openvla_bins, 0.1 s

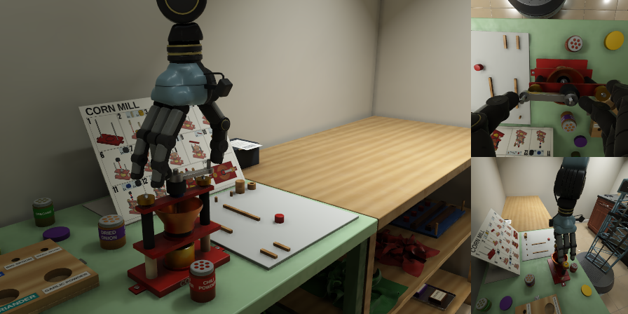R -80 5 778, 3 96 28, -72 22 -66, 94, tips 0 -60 176, 30 95 176, 0 57 178, -30 96 176. Camera 431, -1 -96 -28

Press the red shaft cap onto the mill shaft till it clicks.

129 124 126 128 128 128 157 128 128 128 128 128 128 128 128 128 128 128 128
